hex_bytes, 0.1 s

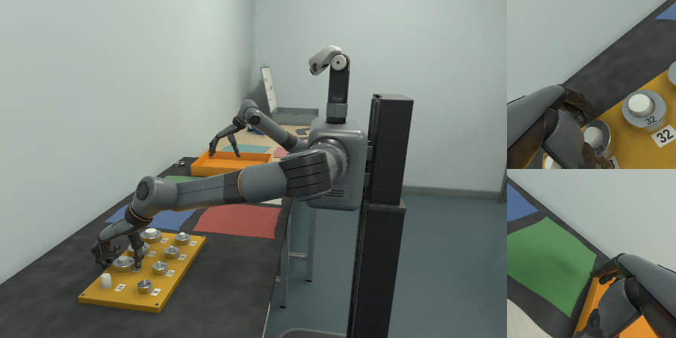R -119 397 1598, 0 100 0, -98 0 18, 96, tips 17 -13 122, 29 106 124, 6 107 125, -18 107 121. L -321 488 834, -1 100 0, 99 1 -13, 65, tips 17 -5 124, 27 -87 125, 6 -87 125, -13 -40 64. Base. Camera 523, 0 28 96, 100 -2 0

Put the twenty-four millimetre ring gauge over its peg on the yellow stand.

80080080080080080000080080080080080080080080080080080080080080080080080080057A800800800800800800800800800800800800800800800
